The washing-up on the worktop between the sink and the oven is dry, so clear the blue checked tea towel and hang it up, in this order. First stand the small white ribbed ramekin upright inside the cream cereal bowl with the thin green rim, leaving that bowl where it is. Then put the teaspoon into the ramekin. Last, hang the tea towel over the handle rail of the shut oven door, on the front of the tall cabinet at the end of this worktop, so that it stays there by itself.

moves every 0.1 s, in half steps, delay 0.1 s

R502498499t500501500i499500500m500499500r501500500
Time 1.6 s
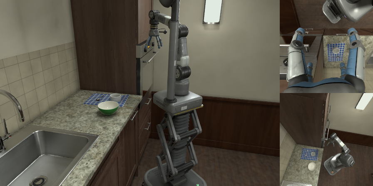C521 R525560667500600501414500450126t500427623i572500623m500572623r428500623e566528618

R499502494t500505500i495500500m500495500r505500500
R494510485
R484524470t500504500i496500500m500496500r504500500
R470540455t500503500i496500500m500496500r504500500
R457554448t500503500i496500500m500496500r504500500
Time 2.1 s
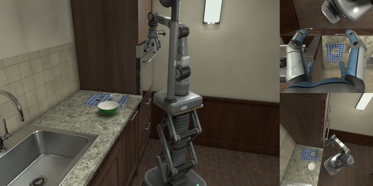C521 R521565660500600501414501450119t500433623i566500624m500566624r434500624e568528614

R448564448t500503500
R440570457t500503501i495500501m500495501r505500501
R434574469t500511502i483500502m500483502r517500502
R431576484t500502501i495500501m500495501r505500501
R428574496t500508501i487500501m500487501r513500501
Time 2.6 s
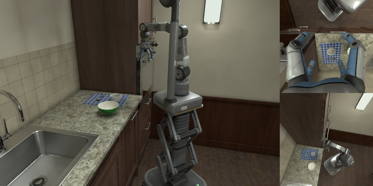C521 R501587650501600501414501450099t500441625i554500625m500554625r446500625e563529616

R428574504t500494498i510500498m500510498r490500498
R426574509t500495498
R427574511
R427574511
R428574512
